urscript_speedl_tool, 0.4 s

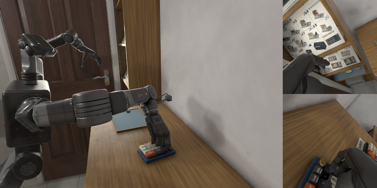R 61 420 629, -2 100 6, 41 6 -91, 9, tips 18 30 107, 19 64 107, 6 43 72, -10 41 63, -21 39 56. L -354 141 1215, 0 100 0, -87 0 -49, 96, tips 15 12 123, 21 -106 124, 4 -106 125, -13 -107 122, -28 -104 102. Base. Camera 451, -1 29 96, 100 5 0

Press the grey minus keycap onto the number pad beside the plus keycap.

speedl(in_tool([-0.002, 0.000, 0.020, 0.02, 0.00, -0.02]), a=5) # right
rq_move(233) # right
set_thumb([0.000, 0.000, 0.000]) # right
set_index([-0.002, -0.003, 0.000]) # right
set_middle([0.000, 0.000, 0.000]) # right
set_ring([0.000, 0.000, 0.004]) # right
set_little([-0.001, -0.001, 0.005]) # right
speedl(in_tool([-0.001, 0.002, -0.001, 0.00, 0.00, 0.00]), a=5) # left
rq_move(0) # left
set_thumb([0.000, 0.000, 0.000]) # left
set_index([0.000, 0.000, 0.000]) # left
set_middle([0.000, 0.000, 0.000]) # left
set_ring([0.000, 0.000, 0.000]) # left
set_little([0.000, 0.000, 0.000]) # left
set_base([0.000, 0.000, 0.000])
